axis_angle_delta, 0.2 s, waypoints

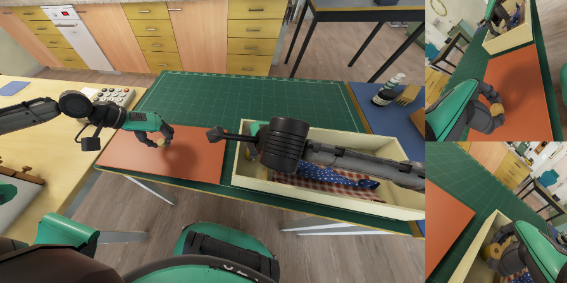R 416 -7 56, 0 1 -100, 100 6 0, 26, tips 15 26 124, 23 66 125, 6 67 125, -10 43 56, -22 41 51. L 377 283 44, 0 1 -100, -61 79 1, 22, tips 15 -29 124, 24 -64 125, 6 -69 125, -10 -43 56, -22 -42 51. Base. Camera 187 24 422, 52 21 -83, 27 -96 -7

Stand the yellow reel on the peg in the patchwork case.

right position: 0.0 0.0 -0.5; gripper: 1.0; thumb: 0.1 1.3 -0.3; index: -0.1 -0.5 -0.1; middle: 0.0 -0.8 -0.3; ring: 0.0 0.0 0.0; little: 0.0 0.0 0.0
left position: 0.0 0.0 0.0; rotation: 0.80 0.59 0.04 0.1; gripper: 0.7; thumb: 0.1 -1.7 -0.5; index: -0.2 0.9 -0.3; middle: 0.0 0.9 -0.3; ring: 0.0 0.0 0.0; little: 0.1 0.1 0.1
base: 0.0 0.0 0.0
